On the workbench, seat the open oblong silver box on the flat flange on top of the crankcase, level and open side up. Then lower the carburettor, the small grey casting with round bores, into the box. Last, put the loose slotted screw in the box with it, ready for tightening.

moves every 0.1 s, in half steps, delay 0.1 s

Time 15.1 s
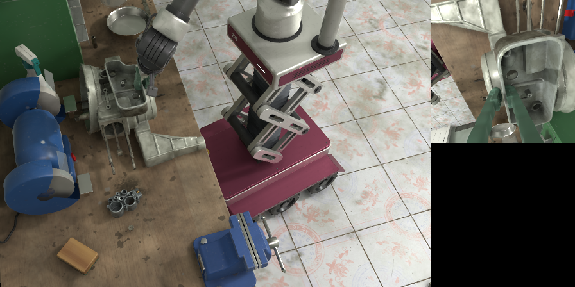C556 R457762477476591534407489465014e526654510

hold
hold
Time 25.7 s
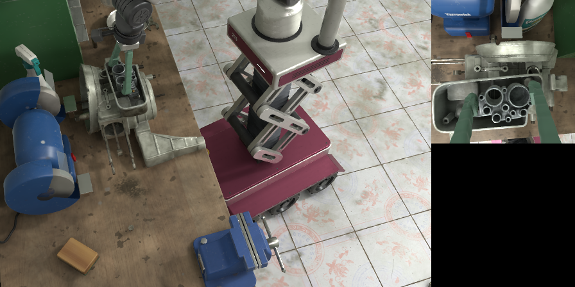C556 R442758478477597500454489588086e525648521

R503506503
R503506503
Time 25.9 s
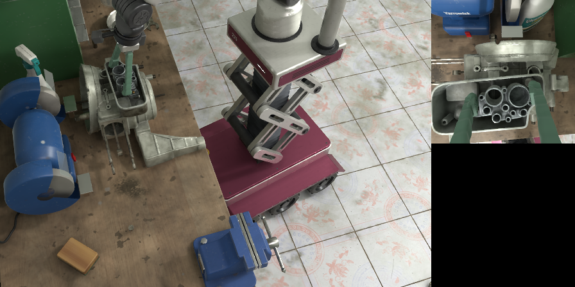C556 R442759478477597500454489588086e525649521

R504506501
R506506502
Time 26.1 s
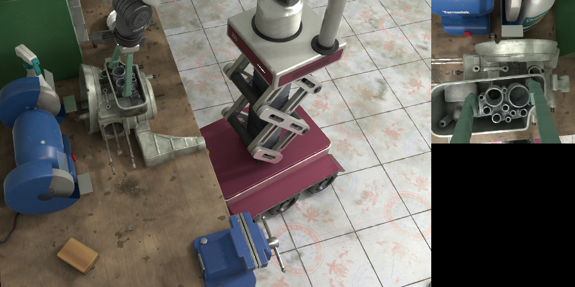C556 R442760478477597500454489588086e524649520

R505496504
hold
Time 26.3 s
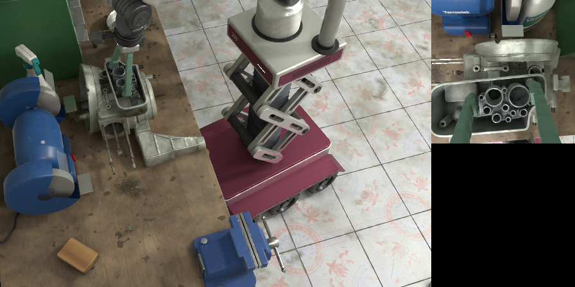C556 R442760478477597500454490588086e524649520

hold
R504496501
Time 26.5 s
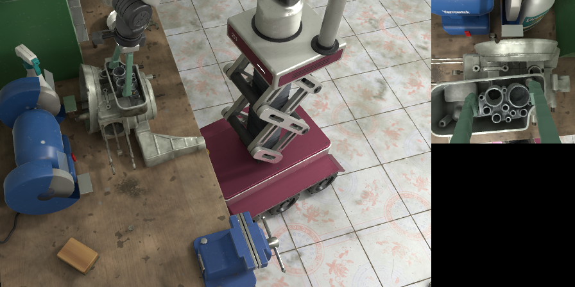C556 R442760478477597500454489588086e524649520

hold
hold
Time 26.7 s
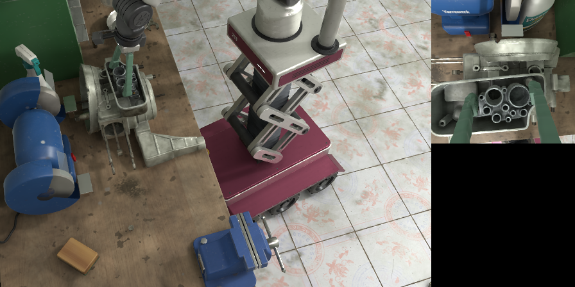C556 R442760478477597500454489588086e524649520

R503498503500500500510
R503498503500500500507
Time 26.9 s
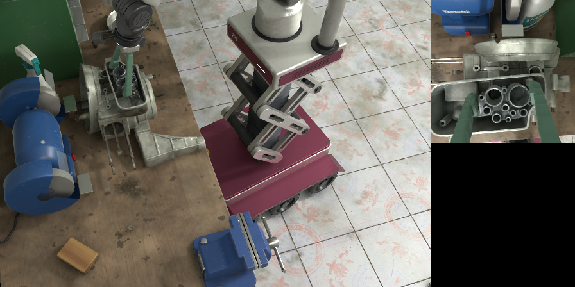C556 R442760478477597500454489588087e524649520

hold
hold
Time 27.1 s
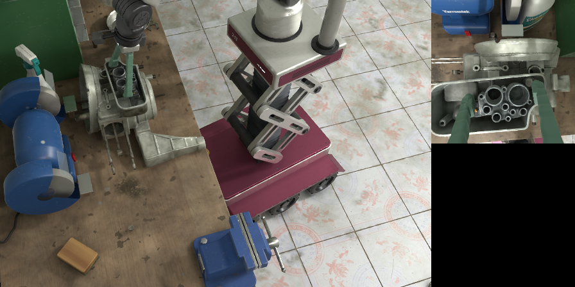C556 R442760478477597500454489588096e524649520

hold
hold
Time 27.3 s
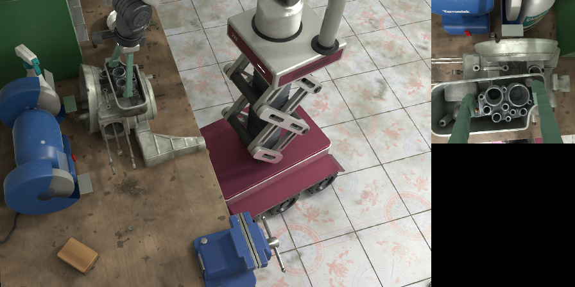C556 R442760478477597500454489588093e524649520

hold
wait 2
R503480500
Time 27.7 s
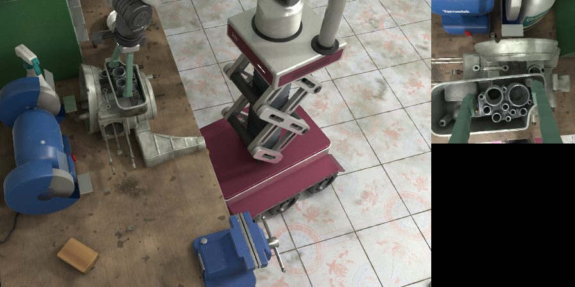C556 R442760478477597500454489588093e524649520

R503456497
R504432485
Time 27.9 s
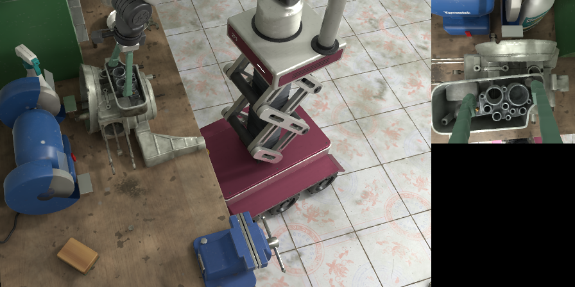C556 R442757478477597500454489588093e525649521

R507420470499500502495
R510428444497498503500
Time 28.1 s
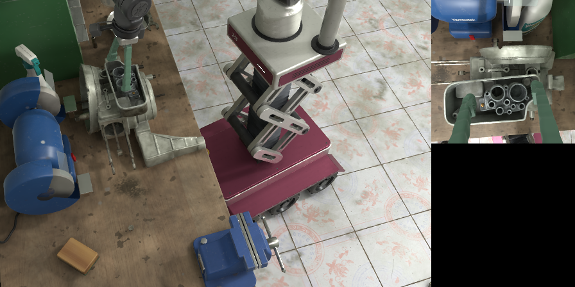C556 R442749475477597500454490588093e526647522

R512444419497496503490
R515472403495494503500
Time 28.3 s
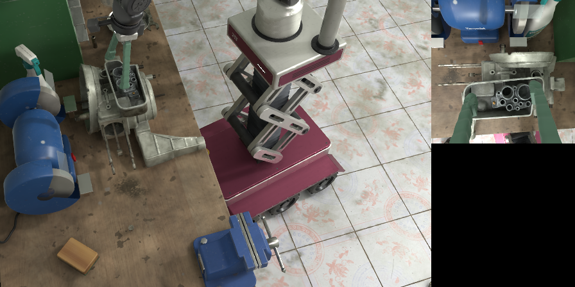C556 R443742468476597498453490588084e528647522

R517492398493494505493
R517508398493494505500
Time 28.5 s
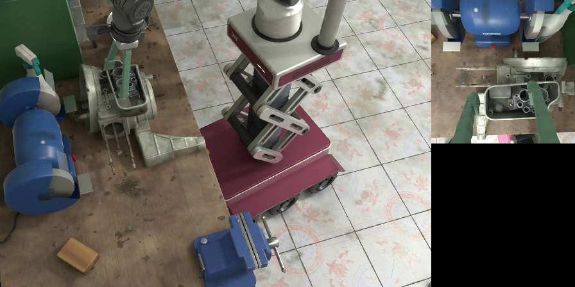C556 R445740457475597496451491587077e528649518

R517518398493494505493
R518528400493494505500
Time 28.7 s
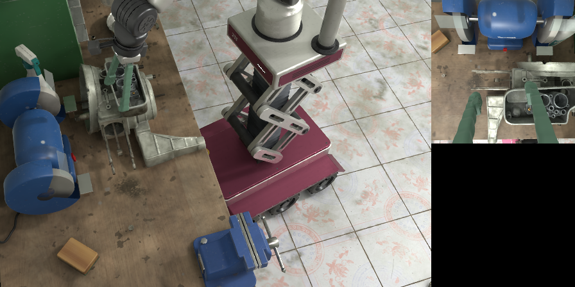C556 R446741445474596493450492586070e528652512

R518534400493494505493
R518540406493494505500
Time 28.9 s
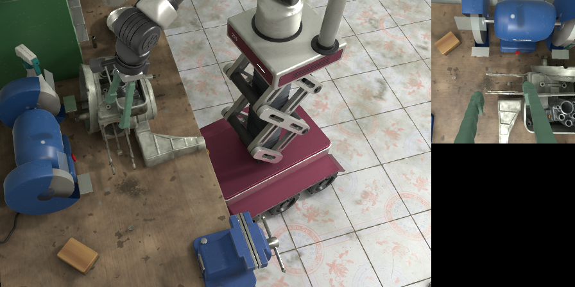C556 R448744434473596491448493585063e527656506

R517546410493496505493
R516552412492496504500
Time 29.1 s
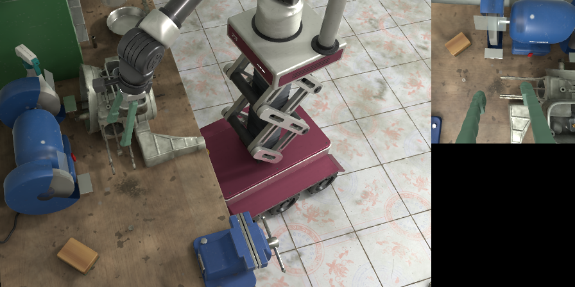C556 R450749423472595489446494584056e526662500

R515556416492494504494
R517562420493494505500
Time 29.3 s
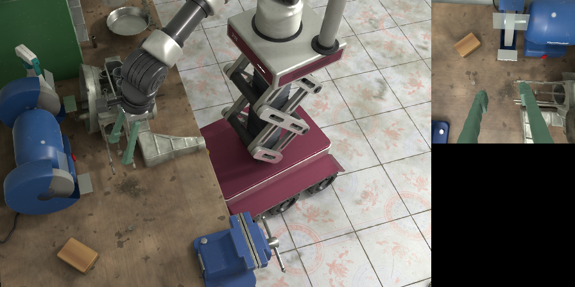C556 R451755414471595486445495584049e525669494

R517568423493494505493
R515574429493494505500
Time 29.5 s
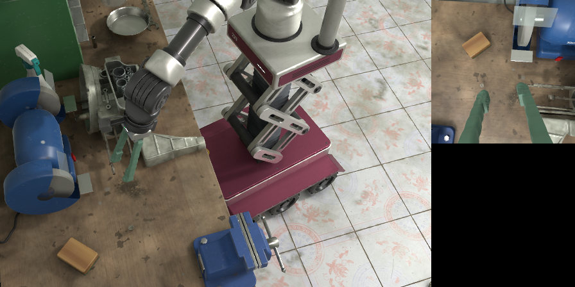C556 R452763404470594484443496582043e524676488

R513578438492494506500
R512586448491494505500
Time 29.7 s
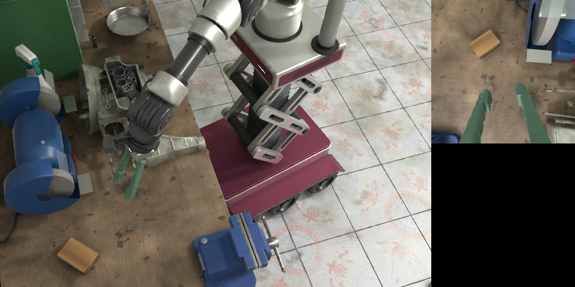C556 R453771396469593481442497581040e524684483

R510588459492494504500
R508578475495494503500
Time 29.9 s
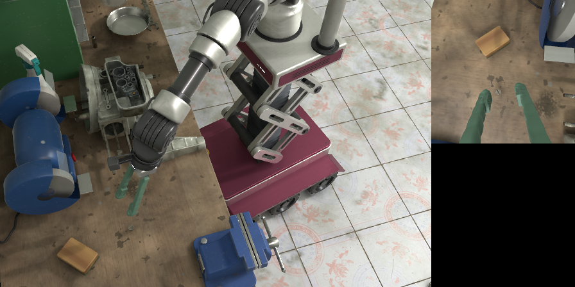C556 R454781390468592478440498580040e523692479

R506560489495496503497
R506542499
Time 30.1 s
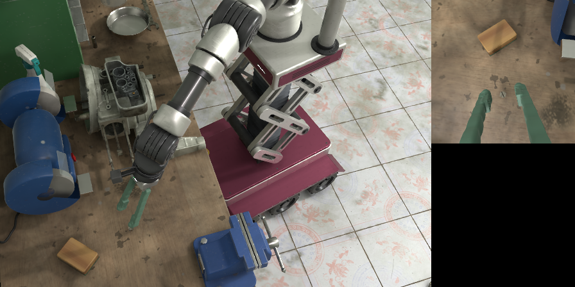C556 R454790388467592477439498579040e523698476

R505526504496498502500
R505512504499498502500
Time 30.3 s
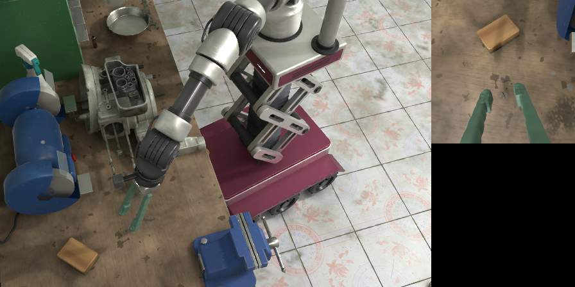C556 R455794387467591475439499579037e523701475

hold
R506496505
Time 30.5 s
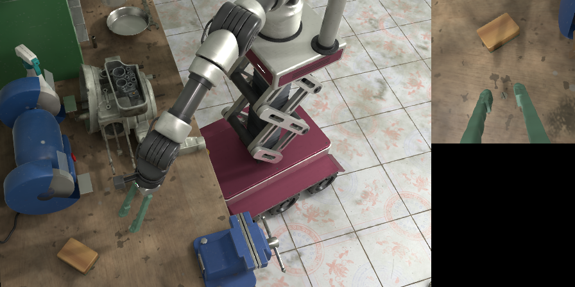C556 R454795387467591475438499578037e523701475

hold
hold
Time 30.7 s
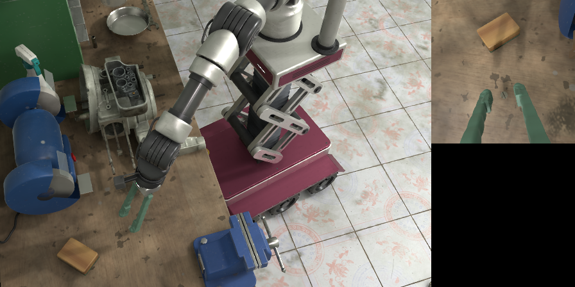C556 R455795387467591475438499578037e523701475

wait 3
R503500505
hold
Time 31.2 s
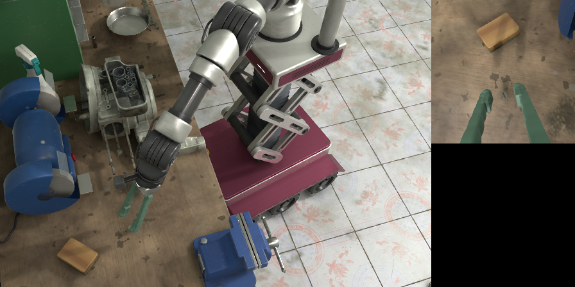C556 R455794387467591475438499578037e523701475

hold
hold
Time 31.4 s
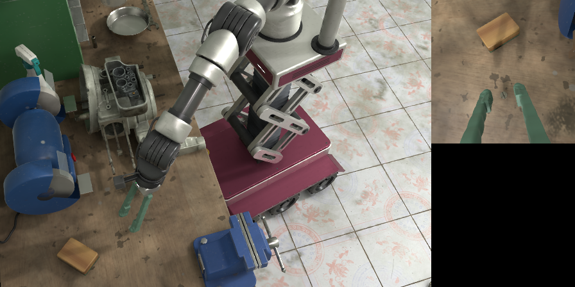C556 R454795387467591475438499578037e523701475

R505506504
R506516502
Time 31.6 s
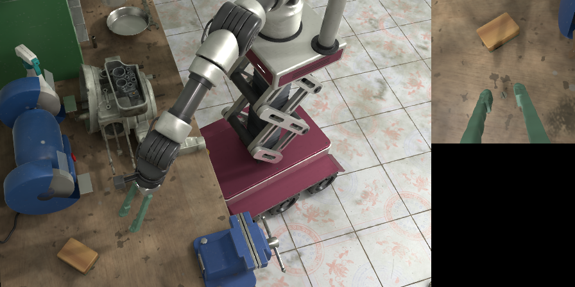C556 R454795387467591475438499578037e523701475

R506526502
R504532501497500500493
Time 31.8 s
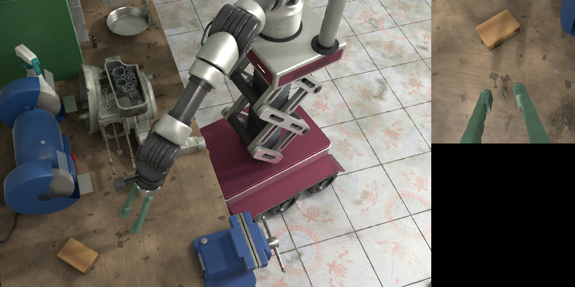C556 R455797387467591475438499578037e522702475

R506534502
R505530504500498500490
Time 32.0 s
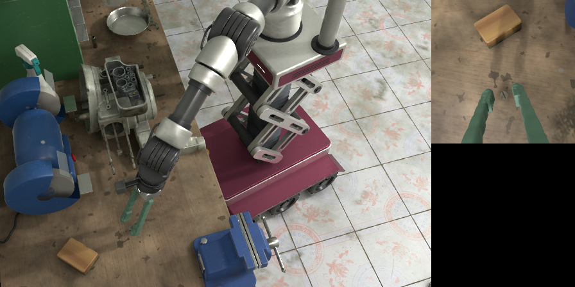C556 R455802387467591474438500579030e522704474

R505518504
R503510505
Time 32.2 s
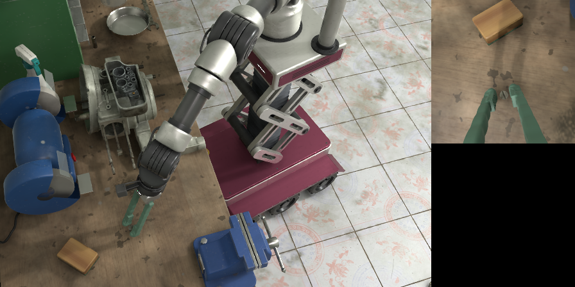C556 R455805387467591474438500578021e522707474

R505502507
hold
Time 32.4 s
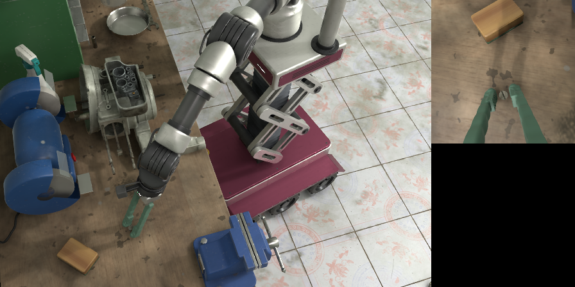C556 R455806387467591474437500578021e521708473

R505498504
R505498504500500500495
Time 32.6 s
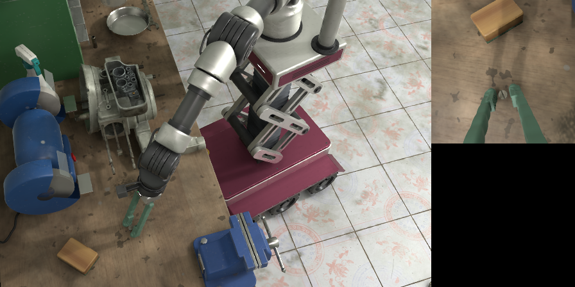C556 R455806387467591474437500578021e522707473

hold
hold
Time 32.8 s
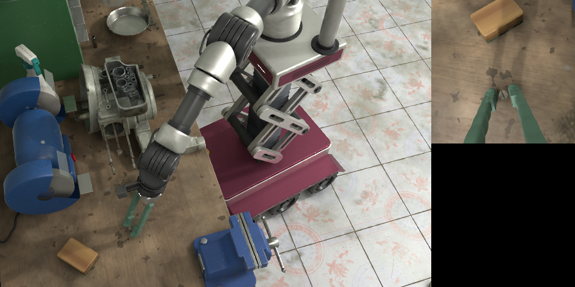C556 R455806387467591474437500578020e521708473

hold
R505496504499500502496
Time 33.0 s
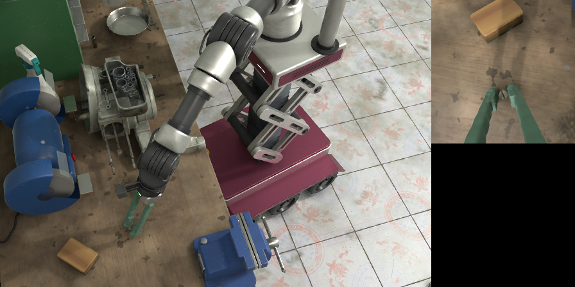C556 R455806387467591474437500578016e521708473

hold
R505498504
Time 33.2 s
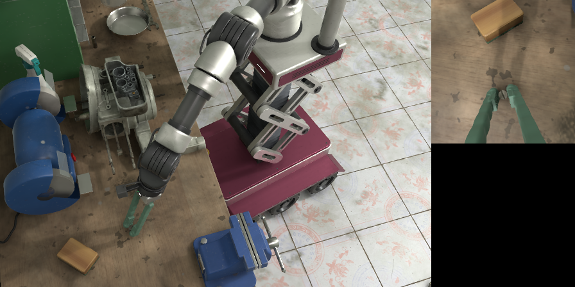C556 R455806387467591474438500578014e522707473

R505498504500500500493
R503498505500500500493
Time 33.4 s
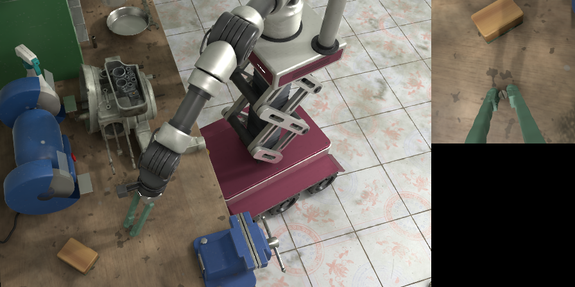C556 R455806387467591474438500578013e522707473

R503498505500500500493
hold
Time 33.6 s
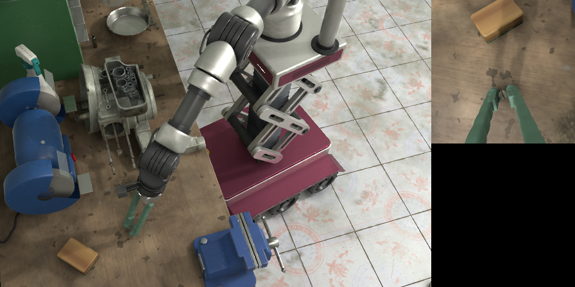C556 R455806387467591474438500578012e522707473

hold
hold
R505478504
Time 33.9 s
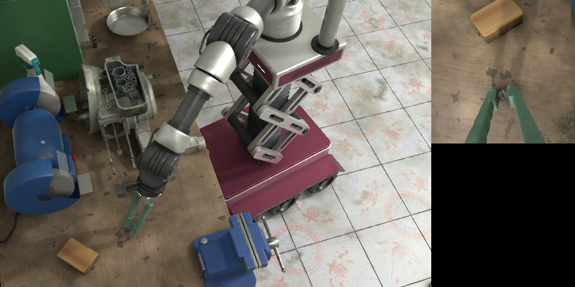C556 R455806387467591474438500578012e521707473

R505458504
R505432507500502500500
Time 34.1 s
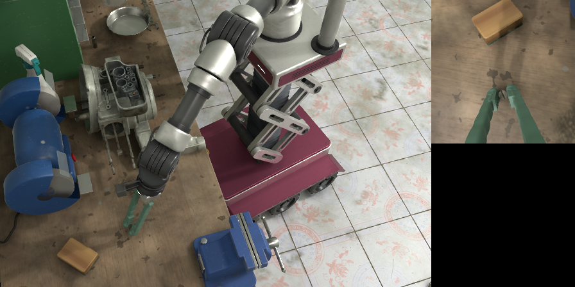C556 R454803387467591473438500578012e522706474

R505416509
R504404511502506501500
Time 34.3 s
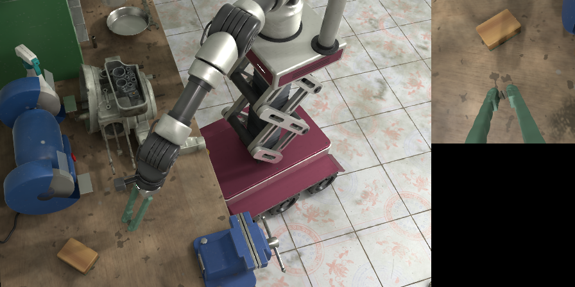C556 R455795387467591473438500579012e522702475

R503400513502508501500
R504398514502510501500
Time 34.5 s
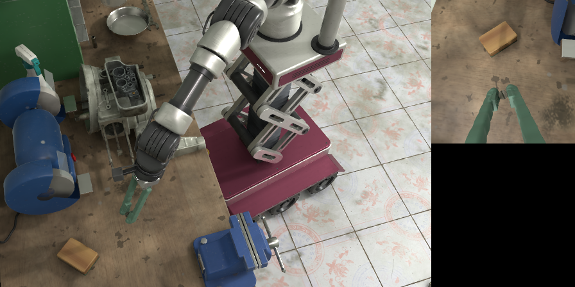C556 R454785388466591475440500580012e523696476

R502398517500510500500
R502400520500510500500
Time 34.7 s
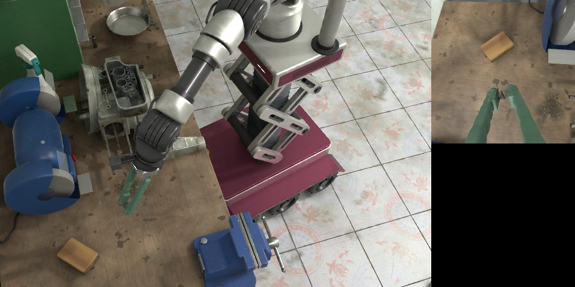C556 R455774389465591476443500582012e525691478

R499400523500510500500
R502404533502510501500
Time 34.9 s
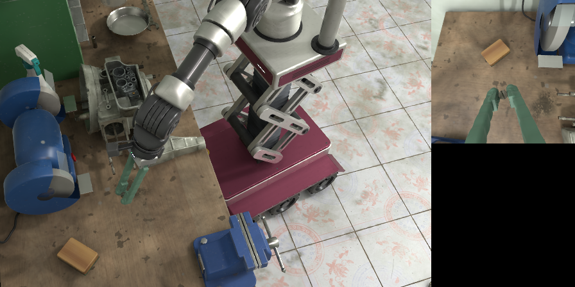C556 R454763391465591477446500584012e526686480

R500410547502510501500
R497422563500510500500
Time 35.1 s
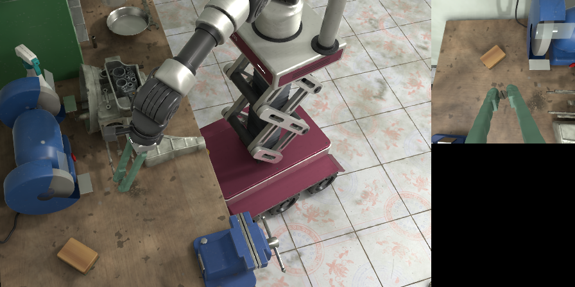C556 R454752394464591479449500586012e527681483

R496434577500510500500
R494452589500508500500
